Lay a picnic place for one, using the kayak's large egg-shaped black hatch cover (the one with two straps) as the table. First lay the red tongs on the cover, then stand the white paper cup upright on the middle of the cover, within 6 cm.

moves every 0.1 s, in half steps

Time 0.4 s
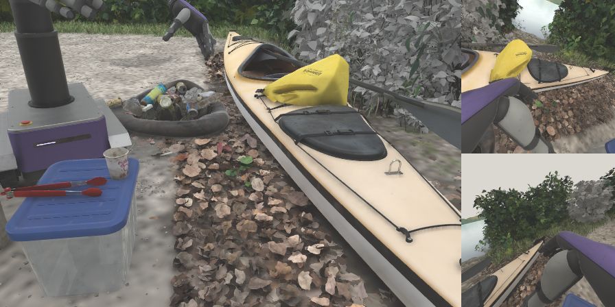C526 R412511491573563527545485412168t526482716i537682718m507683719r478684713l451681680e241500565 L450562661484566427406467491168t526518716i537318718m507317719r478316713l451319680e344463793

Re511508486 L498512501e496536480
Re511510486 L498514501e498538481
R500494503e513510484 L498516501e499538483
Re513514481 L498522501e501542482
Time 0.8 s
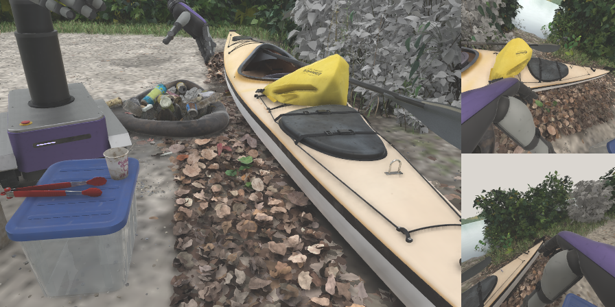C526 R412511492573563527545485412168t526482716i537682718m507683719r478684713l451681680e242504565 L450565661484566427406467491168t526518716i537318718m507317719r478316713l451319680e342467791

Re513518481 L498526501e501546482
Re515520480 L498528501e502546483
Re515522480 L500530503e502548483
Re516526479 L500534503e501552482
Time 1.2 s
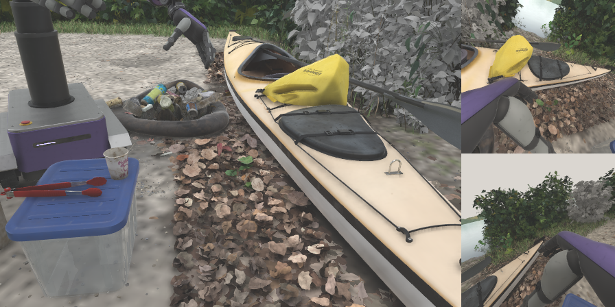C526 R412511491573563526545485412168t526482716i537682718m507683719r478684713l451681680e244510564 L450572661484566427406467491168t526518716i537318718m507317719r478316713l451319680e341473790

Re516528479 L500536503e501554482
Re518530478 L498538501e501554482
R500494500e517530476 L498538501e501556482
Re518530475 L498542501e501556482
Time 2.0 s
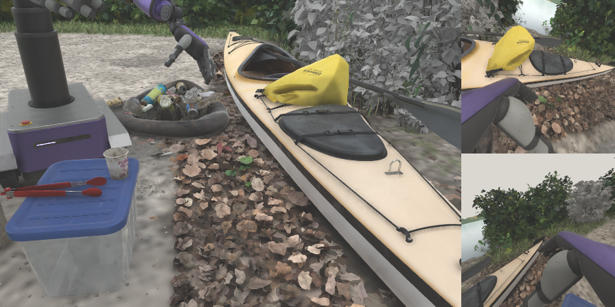C526 R412511491573563526545485412168t526482716i537682718m507683719r478684713l451681680e249526559 L449592662484566427406467491168t526518716i537318718m507317719r478316713l451319680e341490788

Re520530476 L498544501e501554482
Re520530476 L498542501e501554482
Re520530476 L498540501e501552482
Re520530476 L500538500e501552482
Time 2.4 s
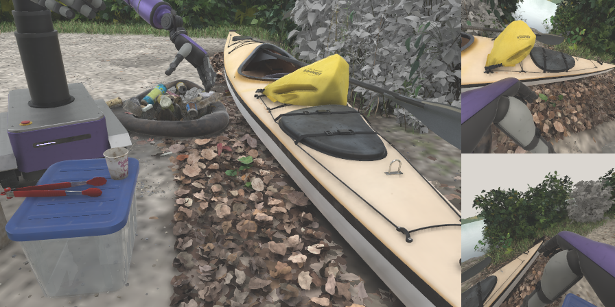C526 R412511491573563526545485412168t526482716i537682718m507683719r478684713l451681680e253534556 L449601661484566426406467491168t526518716i537318718m507317719r478316713l451319680e341498787

R500498503e520530476 L501538502e502552483
Re520530476 L500536503e500550484
Re520530476 L498534501e500548484
Re520528476 L498532501e501546486
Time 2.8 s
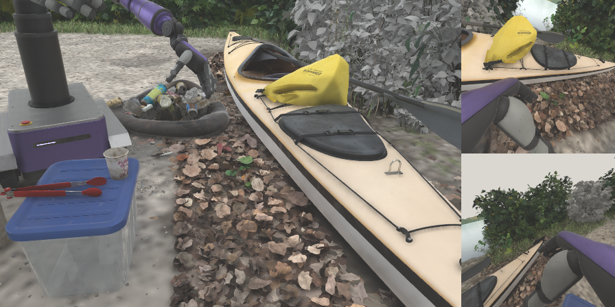C526 R412511491573563526545485412168t526482716i537682718m507683719r478684713l451681680e257542553 L449609661484566427406467491168t526518716i537318718m507317719r478316713l451319680e340506786

R501500502e516524479 L500528500e501544486
Re515518483 L500524500e501538486
R498498501e511514486 L500522500e501536486
Re510514487 L498520501e500534484
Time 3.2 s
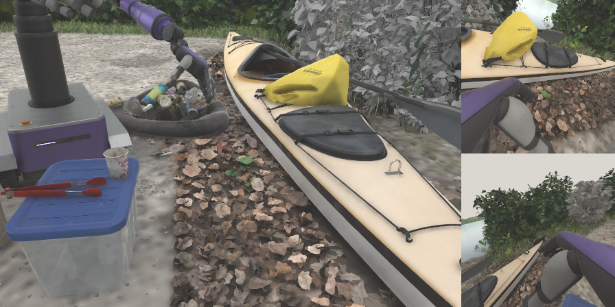C526 R412510491573563526545485412168t526482716i537682718m507683719r478684713l451681680e260547550 L450615661484566426406467491168t526518716i537318718m507317719r478316713l451319680e340511785

R498502501 L498516501e501530486
L500512500e500526487
L500508500e499524486
Le499522486
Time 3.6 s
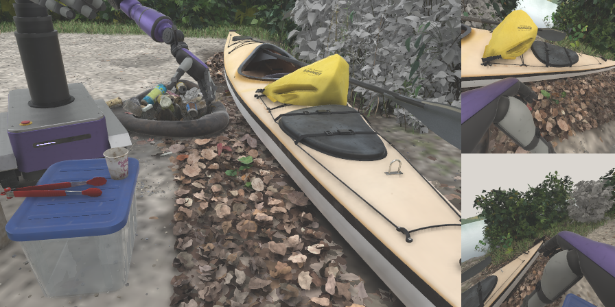C526 R412511491573563527545485412168t526482716i537682718m507683719r478684713l451681680e262549549 L450617661484566426406467491168t526518716i537318718m507317719r478316713l451319680e340514785

hold
hold
hold
hold
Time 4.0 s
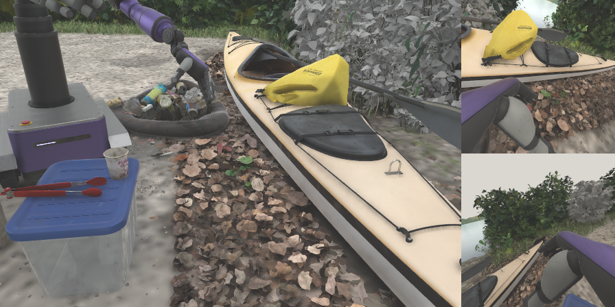C526 R412511491573563527545485412168t526482716i537682718m507683719r478684713l451681680e262549549 L450617661484566426406467491168t526518716i537318718m507317719r478316713l451319680e340514785

R510480502e500484469 L490492472500506497500t500496501i500504501m500504500r500504500l500503502e519514495
R520460502e501470440 L481484441502512493500t500489501i500512501m500512500r500512500l500509505e538514500
R524452501e503460428 L475476415502516490500t500488501i500514501m500512500r500512500e536530487
R523456502e500460430 L470474406502518490500t500487500i500511500m500512500r500512500l501508504e527546473
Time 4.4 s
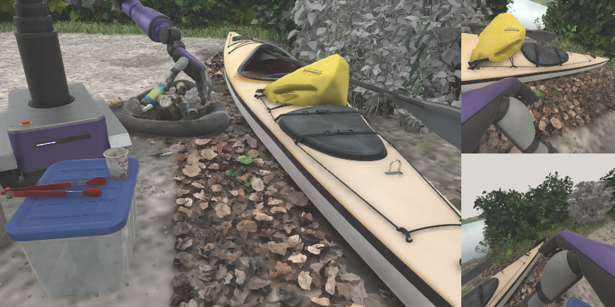C526 R416504491573563527545485412168t526481716i537682718m507683719r478684713l451681680e262544539 L446614650482567428404471498152t526508718i537330720m507328719r478327713l451327684e345516785

R518460501e496462434 L469472399501520489500t500488500i500510500m500512500r500512500l501509504e541546474
R513468500e492466442 L467472398501520489500t500488500i500510500m500512500r500512500l501509504e548546474
R498502501 L506504521500496503500t500488500i500510500m500512500r500512500l500510504e497510493
R502502499 Lt500488500i500510500m500512500r500512500l500510503
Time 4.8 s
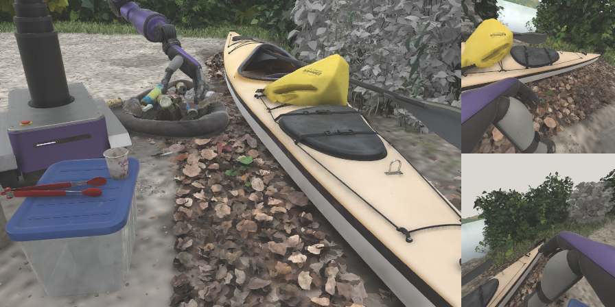C526 R418501492573563527545485412168t526481716i537682718m507683719r478684713l451681680e262541534 L443613641481572433403475501118t526489718i537345720m507345719r478345713l452340690e344523779

Lt499489500i500510500m500512500r500512500l500511502
L500500497t500490500i500511500m500512500r500512500l500512500
Lt500490500i500511500m500512500r500512500l500511500
Lt500491500i500511500m500512500r500512500l500511500
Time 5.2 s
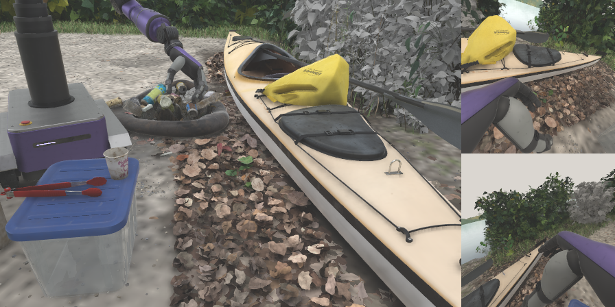C526 R418500492573563527545485412168t526481716i537682718m507683719r478684713l451681680e262541534 L443612641480569430403474503089t526476718i537360720m507362719r478361713l452357691e346520782

Lt500491500i500512500m500512500r500512500l500512500
Lt500491500i500506500m500505500r500505500l500504500
R497500500 Lt500492500i500506500m500504500r500503500l500504500
Lt500497499i500505499
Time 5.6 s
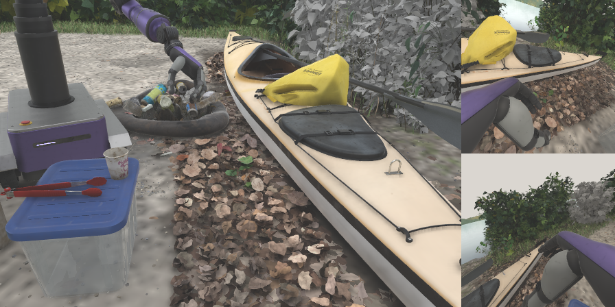C526 R418501492573563527545485412168t526481716i537682718m507683719r478684713l451681680e262541534 L443612641480569430403474502068t526465718i537371720m507371719r478370713l452366691e346520782

Lt500501500i500502500m500501500l500499500
Lt500497500i500503500m500501500r500501500l500501500
R495492517e489494483 L493494482500504497500t501489499i500506499m500503499e521514494
R488484546e471488461 L485488456501510494500t500498500i500501500m500501500e538520493
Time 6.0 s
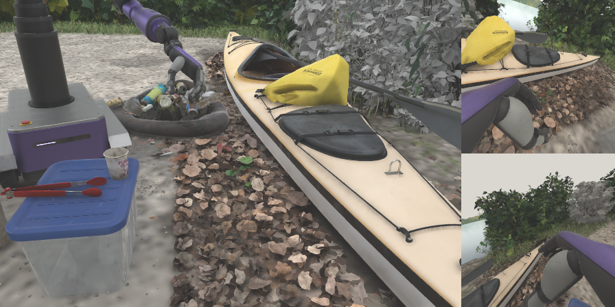C526 R417500494573563527545485412168t526481716i537683718m507683719r478684713l451681680e261541533 L442612638480569431403476505058t527459717i536376719m507374719r478371713l452367691e347520782

R485474574e463478445 L477480431502514490500t500503500i500497500m500499500e534540475
R483472591e461466433 L472476415502516490500
R483470596e465452422 L472474405502518490500
R484472598e472440417 L470474403502520490500
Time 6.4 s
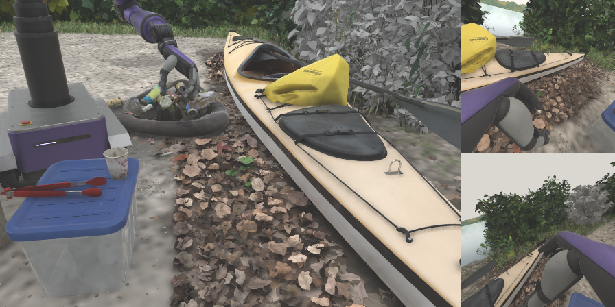C526 R414493513575562524542484411168t526481716i537683718m507683719r478684713l451681680e253535521 L436607619477573435403483516065t526464717i537372719m507372719r478371713l452368691e352528776

R485474592e481434420 L469474404501522489500
R486476584e489434429 L469472404501522489500
R489482568e498448450 L469472404501520489500
R491484556501492504500e507470477 L468474403500520490500
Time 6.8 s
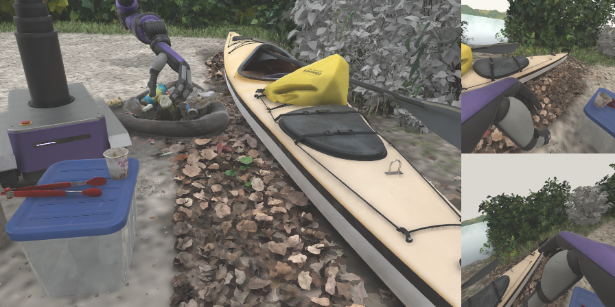C526 R411489530575562524542484411168t526481716i537682718m507683719r478684713l451681680e252525509 L428602598474577441405491530066t526464717i537372719m507372719r478371713l452368691e359540765

R493490536 L468476403500520490500
R498494517 L470476403500522490500
L468478403500522490500
L468478403500520490500
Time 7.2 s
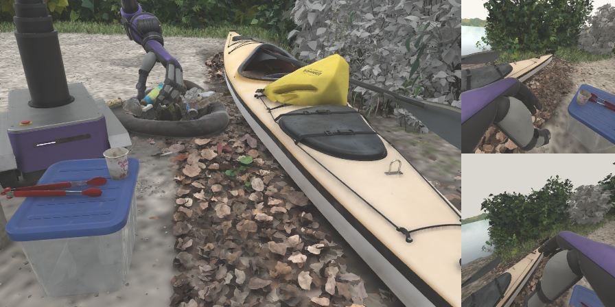C526 R410488533573563526544485412168t526481716i537682718m507683719r478684713l451681680e253523508 L421597576472580447411498545066t526464717i537372719m507372719r478371713l452368691e369552749

L468478403501520489500
L466480401500522490500
L468482400500522490500
L468484403500522490500e564530402
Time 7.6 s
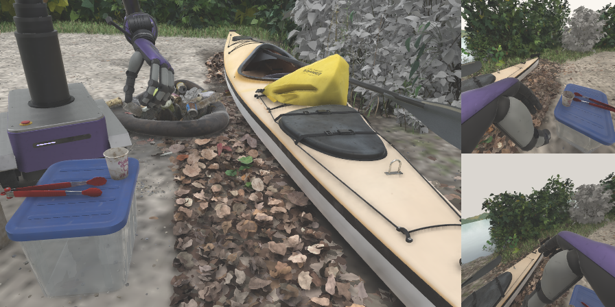C526 R410488533573563526545485412168t526481716i537682718m507683719r478684713l451681680e253523508 L414594557471583453418504557066t526464717i537372719m507372719r478371713l452368691e379561729

L468484403500522490500e562524401
L468486403500520490500e556520398
L466486401500520490500
L465488400498522488500
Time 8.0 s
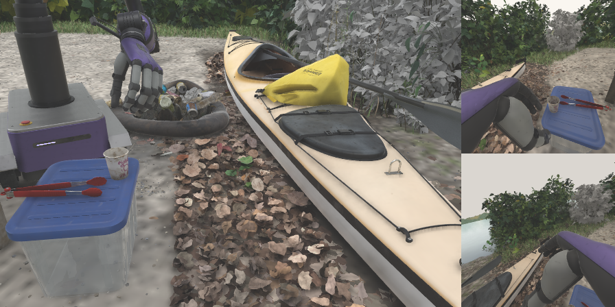C526 R410488533573563526545485412168t526481716i537682718m507683719r478684713l451681680e253523508 L406592532472587460430509571066t526464717i537372719m507372719r478371713l452368691e391565707

L468492400498522488500
L468494400498520488500
L466496401498520488500
L463500401498522488500
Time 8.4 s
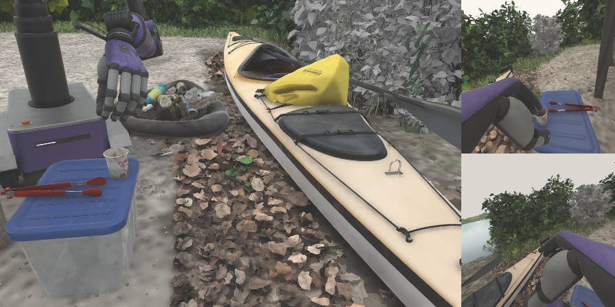C526 R410488533573563526545485412168t526481716i537682718m507683719r478684713l451681680e253523508 L398591510474591467445514582066t526464717i537372719m507372719r478371713l452368691e399566684

L466504401498522488500
L468508403497520490500
L466514404497520490500
L466520404498520488500
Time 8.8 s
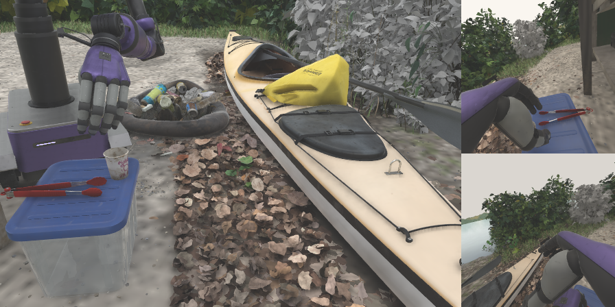C526 R410488533573563526544485412168t526481716i537682718m507683719r478684713l451681680e253523508 L391594491477594473460515590066t526464717i537372719m507372719r478371713l452368691e405562660

L468528407497520487500
L469534414496518488500
L472540425495516491500e520468430
L475540438495514494500e536462440
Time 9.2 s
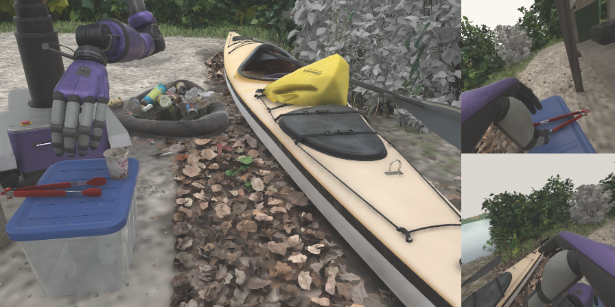C526 R410488533573563526544485412168t526481716i537682718m507683719r478684713l451681680e253523508 L384603470482596480479516596066t526464717i537372719m507372719r478371713l452368691e409554640

L487536452493510495500e519472454
L488528463493508495500e498484466
L490518478493504498500
hold
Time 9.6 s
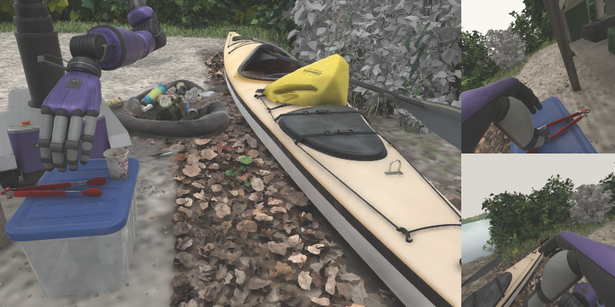C526 R410488533573563526545485412168t526481716i537682718m507683719r478684713l451681680e253523508 L382609463484597481486517597066t526464717i537372719m507372719r478371713l452368691e412549631

hold
hold
hold
hold
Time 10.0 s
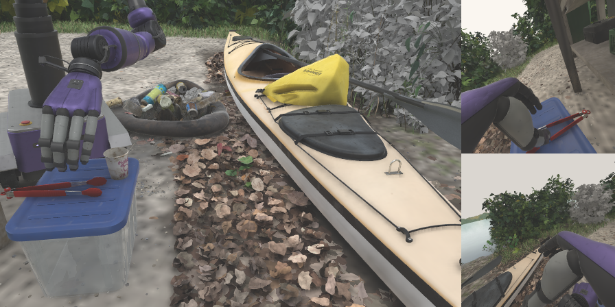C526 R410488533573563526545485412168t526481716i537682718m507683719r478684713l451681680e253523508 L382609463484596479485519597066t526464717i537372719m507372719r478371713l452368691e411550632

hold
R499496506
L498498504
hold
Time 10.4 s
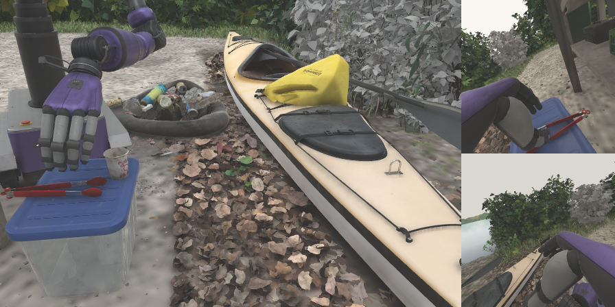C526 R410488533573563526545485412168t526481716i537682718m507683719r478684713l451681680e253523508 L382609463484596479484519597066t526464717i537372719m507372719r478371713l452368691e411550633

L498498501
hold
L497502500503500500500
L491524492508502501500
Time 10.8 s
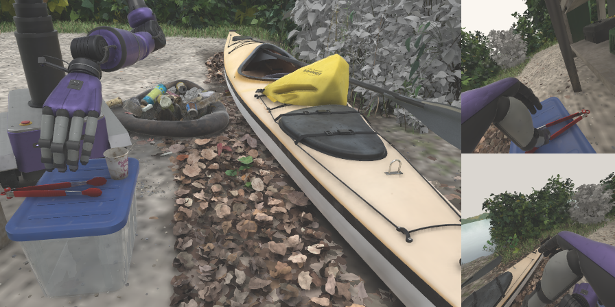C526 R410488533573563526545485412168t526481716i537683718m507683719r478684713l451681680e253523508 L381610463484597480484517597066t526464717i537372719m507372719r478371713l452368691e411550632

L483548485514502501500
R498500501 L484560487514502501500
L489556493510502502500
L497548497506500501500
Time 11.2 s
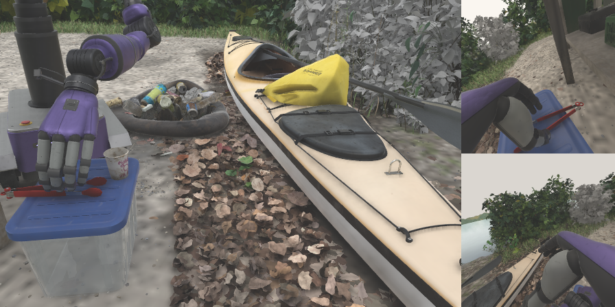C526 R410488533573563526545485412168t526481716i537682718m507683719r478684713l451681680e253523508 L378622461481598491487507599066t526464717i537372719m507372719r478371713l452368691e407546622

L499542498
L498532501499498498500
L498520501
L500508500
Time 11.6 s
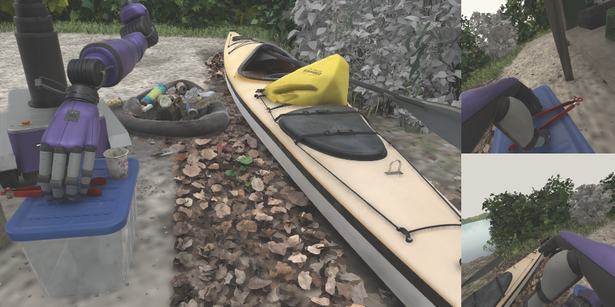C526 R410488534573563526545485412168t526481716i537682718m507683719r478684713l451681680e253523508 L378630461481598493487505599066t526465717i537372719m507372719r478371713l452368691e405545620

hold
hold
Lt499499501
Lt499496500i500504500m500504500r500505500l500504500
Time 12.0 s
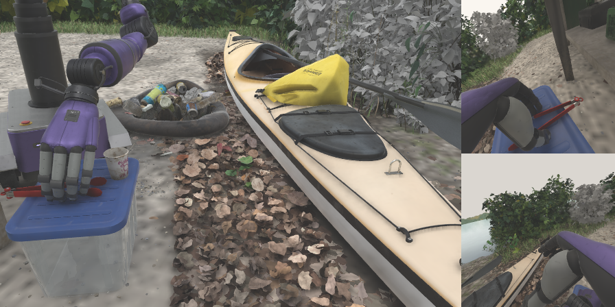C526 R410488533573563526545485412168t526481716i537682718m507683719r478684713l451681680e253523508 L378630461482598493486504599066t527465718i537372719m507372719r478371713l452368691e405545620

L500502503
Lt500495500i500504500m500504500r500505500l500504500
L498500501i500504500m500504500r500505500l500504500
Lt500496500i500504500m500504500r500505500l500505500
